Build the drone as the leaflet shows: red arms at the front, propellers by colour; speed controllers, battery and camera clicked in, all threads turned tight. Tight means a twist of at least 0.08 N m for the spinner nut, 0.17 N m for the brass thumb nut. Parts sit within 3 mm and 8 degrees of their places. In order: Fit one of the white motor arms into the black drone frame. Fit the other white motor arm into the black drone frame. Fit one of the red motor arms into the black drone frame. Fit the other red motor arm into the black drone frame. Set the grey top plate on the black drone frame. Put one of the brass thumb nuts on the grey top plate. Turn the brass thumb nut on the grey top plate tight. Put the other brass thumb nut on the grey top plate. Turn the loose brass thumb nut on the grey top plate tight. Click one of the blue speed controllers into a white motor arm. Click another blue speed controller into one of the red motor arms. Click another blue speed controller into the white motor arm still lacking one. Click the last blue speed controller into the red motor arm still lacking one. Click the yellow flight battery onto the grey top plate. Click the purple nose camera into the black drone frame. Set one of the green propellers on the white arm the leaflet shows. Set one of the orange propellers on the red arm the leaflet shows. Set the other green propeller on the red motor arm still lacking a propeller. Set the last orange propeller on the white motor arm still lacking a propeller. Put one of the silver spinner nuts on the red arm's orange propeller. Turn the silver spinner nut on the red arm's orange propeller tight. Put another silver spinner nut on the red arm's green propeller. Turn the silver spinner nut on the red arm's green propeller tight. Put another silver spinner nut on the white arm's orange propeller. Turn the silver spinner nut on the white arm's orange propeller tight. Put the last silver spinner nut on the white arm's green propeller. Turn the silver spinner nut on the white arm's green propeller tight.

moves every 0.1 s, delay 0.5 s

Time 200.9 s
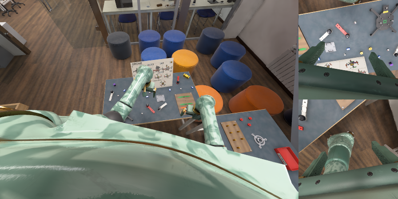C562 R572667307501600500597499475110e568610233 L495654343501600500403501524110e460604279 E514562

hold
L501498501
L505493506502502499500
L512483515505504497500e497496511
L520471524509507495500e494493520
L526460529511510494500e492489527
L532450531513514493500e491484533
L537441531514517492500e489478539
L538436525514519493500e487472542
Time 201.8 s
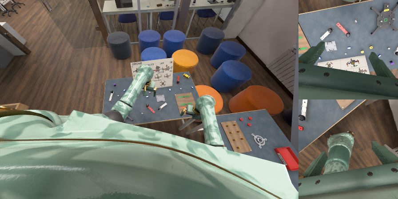C562 R572667307501600500597499475110e568610233 L496652345502600502404501526110e461604280 E514562

L537435517514521495500e484466545
L532438508512522497500e481460545
L523445500510523500500e479454543
L512454494507522503500e476448540
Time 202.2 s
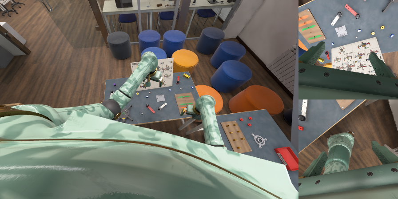C562 R572667307501600500597499475110e568610233 L508634357512598518410504542110e458599291 E514562

L500464490504520506500e473443536
L486474488500516509500e471441529
L473482489497511511500e470439522
L462487490494507511500e468440515
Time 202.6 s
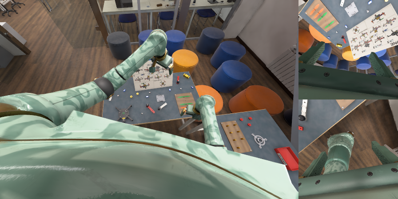C562 R572667307501600500597499475110e568610233 L523608363525592530427498568110e452585309 E514562

L453490491492503511500e466444508
L449491491491498511500e467447502
L448492490490495509500e469451498
L451491490489493507500e472457494
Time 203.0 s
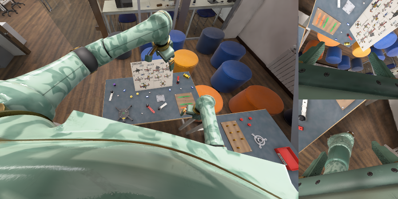C562 R572667307501600500597499475110e568610233 L521594359523593528448487584110e441563324 E514562

L456492490489491505500e474465491
L462492490491491504500e480471491
L469494490492492503500e483478491
L478494492494494502500e489482493
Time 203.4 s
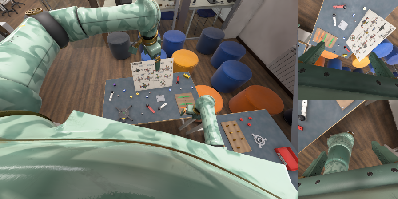C562 R572667307501600500597499475110e568610233 L502590356509598518451488587110e428539328 E514562

L486496495495496501500e492489495
L493498497e496493497
L497500499499499500500e499498499
hold
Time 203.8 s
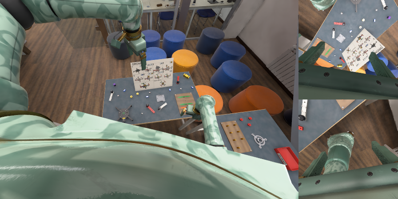C562 R572667307501600500597499475110e569610233 L484587352501600506442496581110e417524325 E514562

hold
L500499499
R499499500
R498496505501499500500
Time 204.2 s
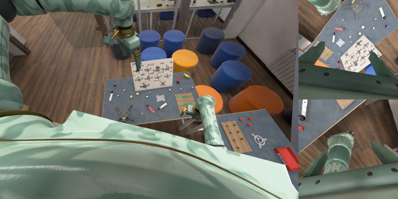C562 R572667307501600500597499475110e568610233 L479586350500600500438500578110e413519322 E514562

R496489515504497501500e505498507
R492481526507494501500e510496513
R488473535509492502500e513494519
R484464542511490502500e516491525
R480456547513487502500e519488529
R476449547514485502500e522484533
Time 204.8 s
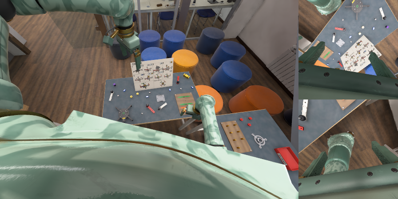C562 R571666307501600501597499476110e568610234 L479586350500600500438500578110e413518322 E514562

R471444545514483502500e525479536
R469441539513481501500e528473538
R469441531511479501500e530468538
R471443522509478499500e531462537
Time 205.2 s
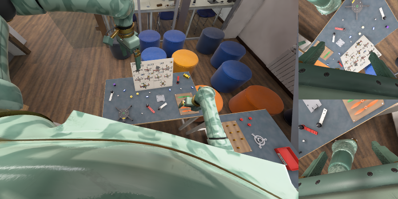C562 R566655321498599513599504487110e573608241 L479586350500600500438500578110e413518322 E514562

R474447512507479498500e531457535
R480453503505480496500e531452531
R488461494501481495500e531448526
R497468487498484493500e530444521
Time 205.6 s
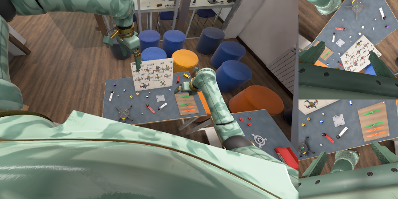C562 R555633340491595531599505512110e583599256 L479586350500600500438500578110e413518322 E514562

R506474483495487493500e529442515
R515479479493490492500e527442509
R522482476491494492500e524443503
R527484475490497493500e522446497
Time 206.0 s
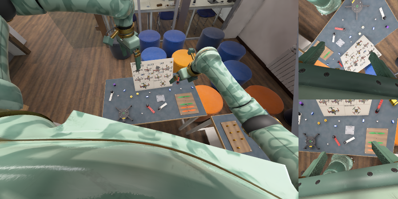C562 R544611346485592537591499541110e596582271 L479586350500600500438500578110e413518322 E514562

R531485474490500494500e521446492
R532486473490503495500e517452489
R531486474490505496500e516458485
R528487476491506497500e512463486
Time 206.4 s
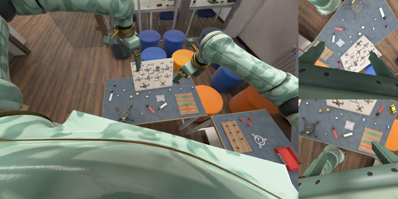C562 R546599340488595529581492558110e608558278 L479586350500600500438500578110e413518322 E514562

R524489477491507498500e510468485
R520489479492507500500e508473485
R516491482494506500500e507479486
R512492486496505500500e505484489
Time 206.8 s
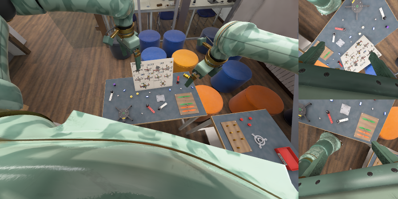C562 R559593329497599516580492560110e617537275 L479586350500600500438500578110e413518322 E514562

R509495490497504500500e503488492
R505497494497503500500
L500500500
hold
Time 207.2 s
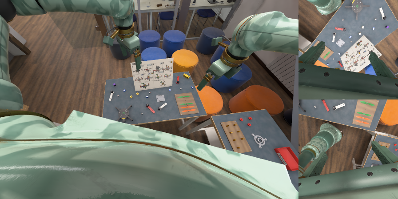C562 R569588320500600505585497552110e621523268 L479586350500600500438500578110e413518322 E514562

hold
hold
hold
hold
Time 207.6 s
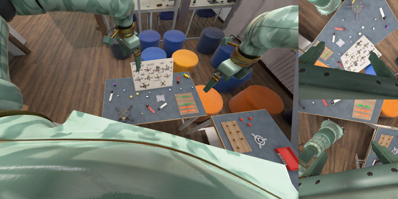C562 R573586315500600500588500547110e623518265 L479586350500600500438500578110e413518322 E514562

hold
R500499499
hold
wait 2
R499500499 L500500499
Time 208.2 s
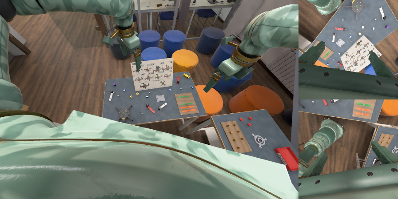C562 R573586315500600500588500547110e623518265 L479586350500600500438500578110e413518322 E514562

R499503499 L500502499
R500506499e501508500 L500506500e500508501
R500509500e501513499 L500509500e500512501
R500512500e501515499 L500513499e499516500
R500515500e501517499 L500515499e499518500
R500518499e501520499 L500518499e500520500
R500522499e501523499 L499522499e500523500
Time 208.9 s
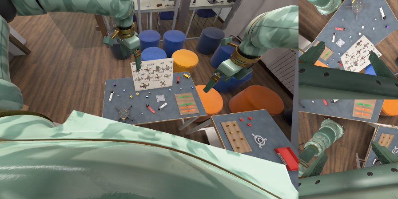C562 R573587315500600500588500547110e623518265 L479587350500600500438500578110e413519322 E514562

R500524499e501525500 L500525500e500525501
R500527500e501525501 L500527500e500526501
R500525500e501524501 L500525500e500524501
R500520500e500520500 L500520499e500521500
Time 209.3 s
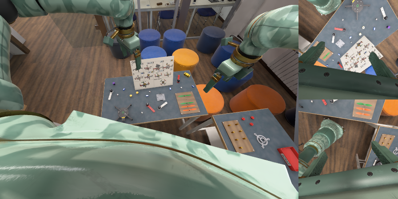C562 R573586315500600500588500547110e623518265 L479586350500600500438500578110e412518322 E514562

R500518499e500519499 L500518499e500520500
R499521499e501523500 L500521499e500523500
R499520499e501522500 L500520500e500522500
R500520500e501521500 L500520500e500521500
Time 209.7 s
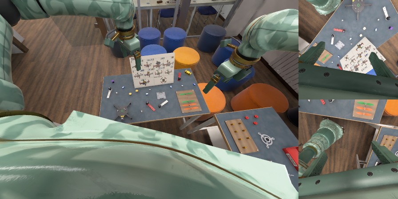C562 R573588315500600499588500547110e623519265 L479588350500600500438500578110e412520323 E514562

R500522500e501522500 L499521500e500522500
R500523500e501523500 L500522499e500523501
R500519499e501520500 L500519499e500520500
R500518499e501519499 L500518499e500519500
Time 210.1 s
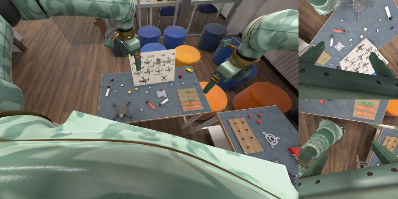C562 R573588315500600500588500547110e623519265 L479588350500600500438500578110e412520323 E514562

R500520499e501522500 L499520499e500522501
R500520499e501520500 L499520500e500521501
R500519500e501519500 L500519500e500519501
R500518500e500518500 L500518500e500518501
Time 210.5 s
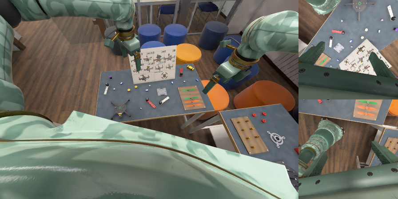C562 R573588315500600500588500547110e623520265 L479588349500600500438500578110e412521322 E514562

R500520500e501521500 L500520499e500521501
R500520500e501522500 L500521499e500522501
R500522500e501523500 L500522500e500523501
R500523500e501524501 L500523500e500524502
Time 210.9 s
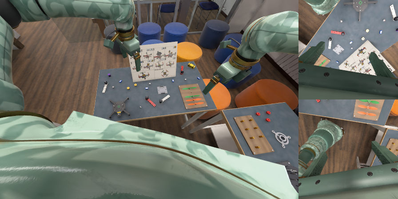C562 R573588314500600500588500547110e623520264 L478588349500600500438500578110e412521322 E514562

R500520499e501521501 L500520500e500522501
R500520499e501521501 L500520500e500521501
R499523499e501523501 L499522499e499523502
R499520500e501521501 L499520499e499521502
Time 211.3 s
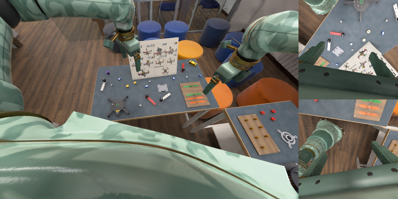C562 R573588314500600500588500547110e624520264 L478588348500600500438500578110e412521322 E514562

R500518500e501520501 L500519500e500520502
R500519500e502521501 L500520500e501521502
R500520499e501521501 L500519499e500521502
R500520499e502521501 L500520499e500521502
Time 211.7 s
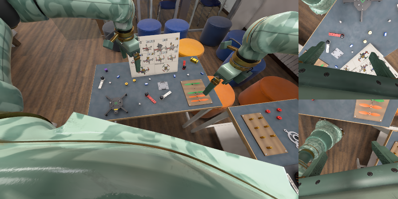C562 R573588313500600500588500547110e624520263 L478588348500600500438500578110e411521322 E514562

R500519500e502520501 L500519500e500520502
R500521500e502521502 L500521500e501522502
R500521499e502522502 L500521499e500522502
R500520499e501520501 L500520499e500520502
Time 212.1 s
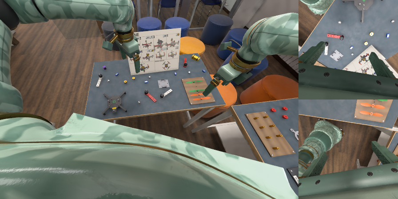C562 R572588312500600500588500547110e624521263 L478588347500600500438500578110e411521321 E514562

R500521500e502522502 L500520500e500522503
R500522500e502524502 L500522500e499524503
R500523500e503525502 L500523500e499525504
R500523500e503524502 L500523499e499524504
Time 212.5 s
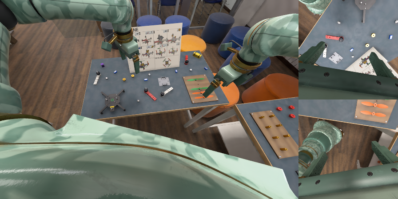C562 R572588310500600500588500547110e624520262 L477588345500600500438500578110e410521321 E514562

R500521499e503523503 L500521499e499523504
R500518499e503522502 L499518499e499521504
R500514499e502519502 L499515500e499518503
R499511499e501514502 L500511500e500515503
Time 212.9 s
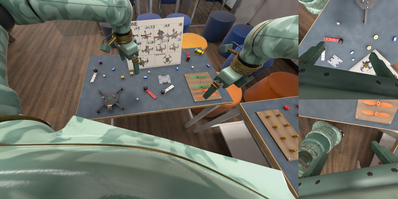C562 R571588308500600500588500547110e625520261 L477588343500600500438500578110e409521320 E514562

R499508499e501509501 L500507499e500509502
R500505499 L500505498e500505501
Le499502500
R500500500
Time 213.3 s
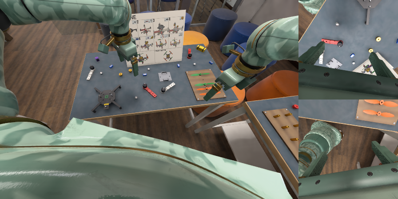C562 R571586305500600500588500547110e625520259 L476586340500600500438500578110e407521318 E514562

hold
hold
hold
R500501500 L500501500
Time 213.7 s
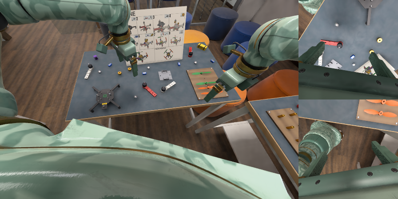C562 R570585304500600500588500547110e625521258 L476585339500600500438500578110e407522318 E514562

R500506500e501509501 L500506500e500507502
R500515500e502517502 L500515500e499515503
R500523500e503523503 L500523500e499523505
R500526501e503526504 L500526501e500526505
R500524499e503524504 L499524499e500524505
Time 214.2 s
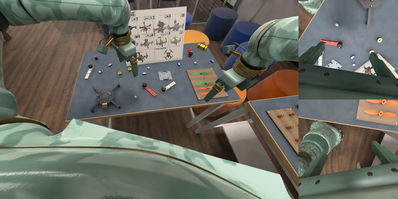C562 R570586304500600500588500547110e625521258 L476586339500600500438500578110e407522318 E514562

R500522499e503522504 L500522500e499522505
R500521499e503523504 L500521500e499522505
R500521500e503524504 L500521500e499522505
R500518500e503520504 L500518499e499520505
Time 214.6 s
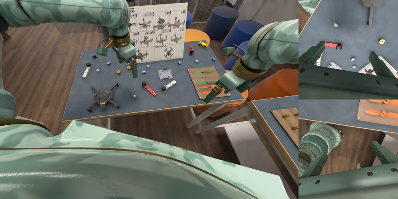C562 R570587302500600500588500547110e625521257 L476587337500600500438500578110e406521317 E514562

R500516499e503519503 L500516498e499519505
R500511499e503516503 L500511499e499516504
R500504499
L499500499
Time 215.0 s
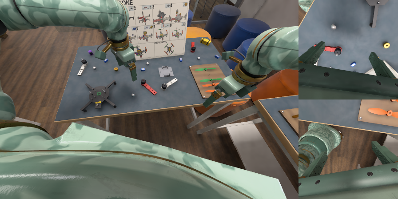C562 R569588299500600500588500547110e626522256 L475588334500600500438500578110e405523316 E514562

hold
hold
hold
R504487498500503500500 L517501501500500500460
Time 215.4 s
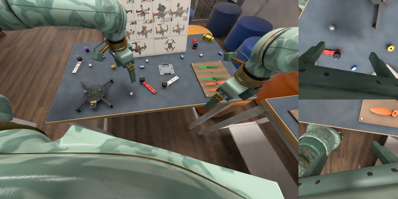C562 R568586296500600500588500547110e626522254 L474586330500600500438500578110e403522314 E514562

R512475494500507500500 L535500501500500500460
R529474488500512500500 L553499502500500500460
R544482482500517500500 L563500503500500500464
R551493478500519500500 L569501503501501500500
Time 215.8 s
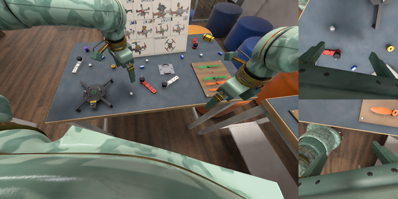C562 R568585296500600500588500547110e627523254 L474586330500600500438500578110e403523315 E514562

R550503478500518499500 L569501503
R537512483500513499500 L567505504
R523516489500507499500 L562510504
R511512495499503500500 L546517503
